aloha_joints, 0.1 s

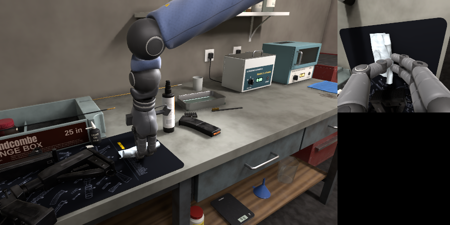R joints 100 14 -122 76 -64 0 4, 954 -82 31, 23 -13 -97, -83 49 -26, 0, tips 0 -15 176, 15 2 178, -15 2 177. Torso joints 779. Camera 539 365 419, 52 -76 -39, -83 -56 -1
[1.738, 0.236, -2.126, 1.332, -1.116, 0.006, 0.077, 0.00, 0.000, -0.015, 0.176, 0.015, 0.002, 0.178, -0.015, 0.002, 0.177, 0.779]

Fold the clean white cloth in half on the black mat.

[1.738, 0.237, -2.126, 1.330, -1.117, 0.008, 0.076, 0.00, 0.000, -0.015, 0.176, 0.015, 0.006, 0.177, -0.015, 0.007, 0.177, 0.779]
